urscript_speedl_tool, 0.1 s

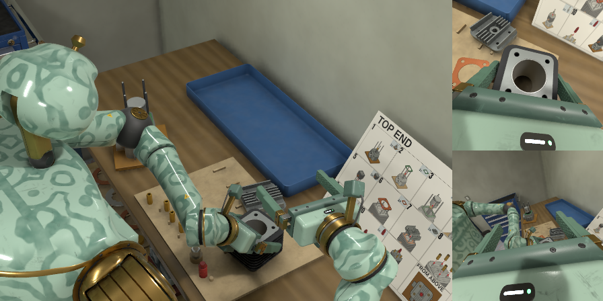R 110 720 770, -44 7 90, 90 9 43, 110. L 62 1024 940, 56 65 52, 69 0 -73, 110. Base. Camera 1109, 0 64 77, 100 1 0

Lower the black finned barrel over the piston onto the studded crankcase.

speedl(in_tool([0.000, 0.000, 0.000, 0.00, 0.00, 0.00]), a=5) # right
rq_move(0) # right
speedl(in_tool([0.000, 0.000, 0.000, 0.00, 0.00, 0.00]), a=5) # left
rq_move(44) # left
set_base([0.000, 0.000, 0.00])
